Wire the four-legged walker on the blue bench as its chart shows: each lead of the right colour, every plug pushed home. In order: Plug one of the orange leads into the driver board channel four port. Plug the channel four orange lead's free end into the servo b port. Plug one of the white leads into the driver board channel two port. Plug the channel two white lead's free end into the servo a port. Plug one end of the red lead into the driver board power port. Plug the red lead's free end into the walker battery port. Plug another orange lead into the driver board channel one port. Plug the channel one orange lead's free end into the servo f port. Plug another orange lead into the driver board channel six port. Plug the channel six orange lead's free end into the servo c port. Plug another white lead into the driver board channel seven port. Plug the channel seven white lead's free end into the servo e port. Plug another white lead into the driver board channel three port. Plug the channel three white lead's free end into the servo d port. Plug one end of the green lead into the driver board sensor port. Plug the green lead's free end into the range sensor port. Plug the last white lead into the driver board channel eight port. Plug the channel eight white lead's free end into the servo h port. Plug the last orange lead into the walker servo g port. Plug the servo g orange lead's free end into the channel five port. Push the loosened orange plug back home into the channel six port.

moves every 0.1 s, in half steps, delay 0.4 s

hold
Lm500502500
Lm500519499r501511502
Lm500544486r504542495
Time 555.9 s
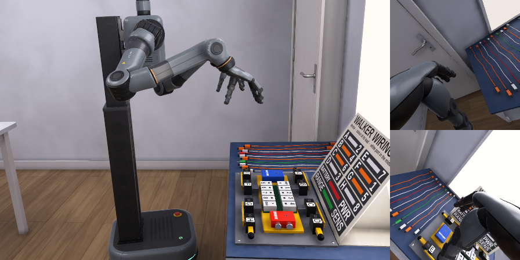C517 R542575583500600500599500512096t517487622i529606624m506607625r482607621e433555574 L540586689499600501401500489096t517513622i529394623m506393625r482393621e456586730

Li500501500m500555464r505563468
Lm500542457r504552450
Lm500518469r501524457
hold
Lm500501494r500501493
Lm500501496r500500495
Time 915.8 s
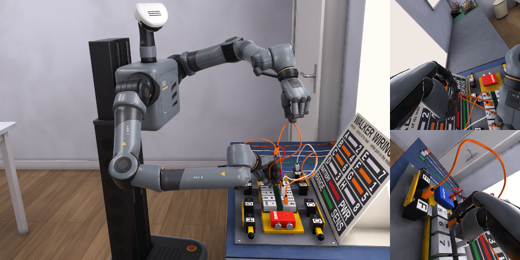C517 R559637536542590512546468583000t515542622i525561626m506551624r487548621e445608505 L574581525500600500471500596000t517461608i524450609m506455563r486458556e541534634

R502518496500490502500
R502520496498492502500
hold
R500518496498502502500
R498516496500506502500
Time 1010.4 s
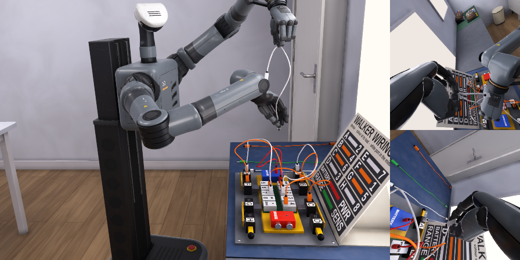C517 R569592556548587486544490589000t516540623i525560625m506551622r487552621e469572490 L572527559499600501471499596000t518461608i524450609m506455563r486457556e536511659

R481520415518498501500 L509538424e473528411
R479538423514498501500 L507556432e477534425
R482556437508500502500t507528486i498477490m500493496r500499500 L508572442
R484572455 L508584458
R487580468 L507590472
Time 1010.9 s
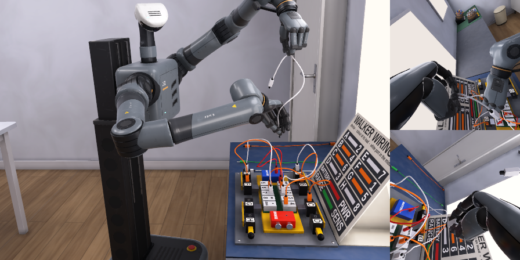C517 R565591534547588504544473586000t514541622i525561626m506551623r487551621e453577489 L575531539499600501471499596000t518461608i524450609m506455563r486457556e532515635

R491584482 L504592488
R496588492 L500590498e533524531
R500590498 L500588502e527520527
R506584502 L498584500e523524519
R518574505 L498574500e519524513
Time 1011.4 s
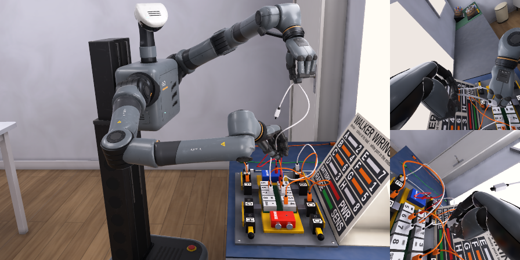C517 R560607516546588513543465583000t514542622i525561626m506551623r487550621e445586491 L577553523499600501470499596000t518461608i524450609m506455563r486457556e530526622

R528558507 L500558500e512520508
R534532509 L502532502e506512504
R530512507 L500510502
R516502505
R504498502 L498498500
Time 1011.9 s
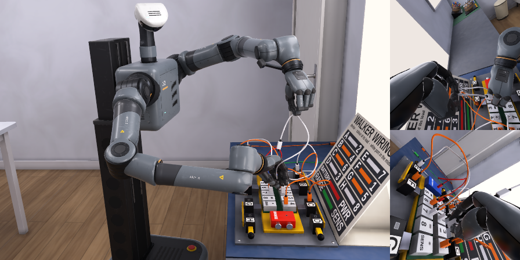C517 R561630515546588513543465583000t514542622i525561626m506551623r487550621e446596496 L577577522500600501470499596000t518461608i524450609m506455563r486457556e537533628

hold
hold
hold
hold
hold
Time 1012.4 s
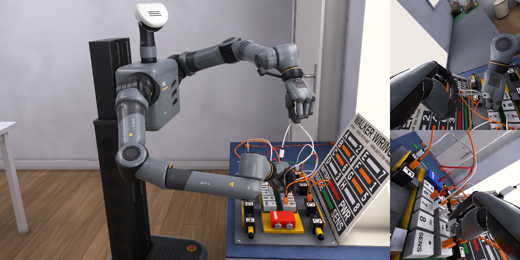C517 R568635517546588513543466583000t514542622i525561626m506551623r487550621e452599498 L577581522500600500470500595000t518461608i524450609m506455563r486457556e538534629

hold
hold
hold
hold
hold
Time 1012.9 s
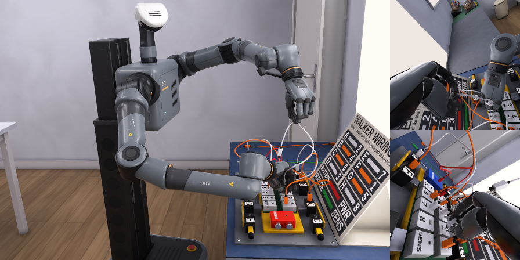C517 R568635517546588513543466583000t514542622i525561626m506551623r487550621e452599498 L577581522500600500470499595000t518461608i524450609m506455563r486457556e538534629

hold
hold
hold
hold
hold
